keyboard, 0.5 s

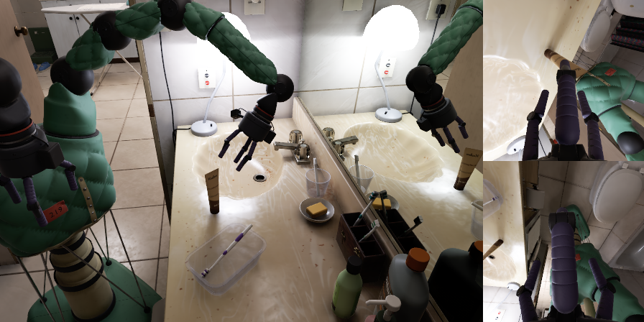R -376 425 487, 0 100 0, -61 0 -79, 102. L -33 553 819, -55 79 -27, -30 -48 -82, 61. Camera 725, -1 56 83, 100 1 0

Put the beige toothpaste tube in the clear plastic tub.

L> a16 f15 w1 k2 q5 j5 z3
